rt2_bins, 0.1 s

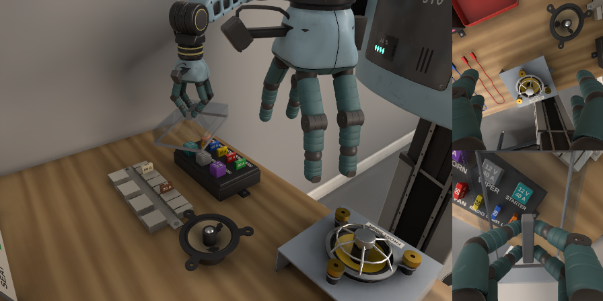R 435 -305 988, 1 -1 -100, 85 -53 1, 6, tips 19 -11 130, 19 12 131, -19 12 131, -19 -11 131. L 377 164 1156, 0 0 -100, 0 -100 0, 112, tips 19 66 131, 19 -66 131, -19 -66 131, -19 66 131. Base. Camera 536 452 1328, -21 -83 -52, -97 24 1

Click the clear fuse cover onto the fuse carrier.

0 125 135 128 128 128 142 255 128 128 128 128 128 128 128 128 128 128 128 128 128 128 128 128 128 128 0 128 128 128 128 128 128 128 128 128 128 128 128 128 128 128
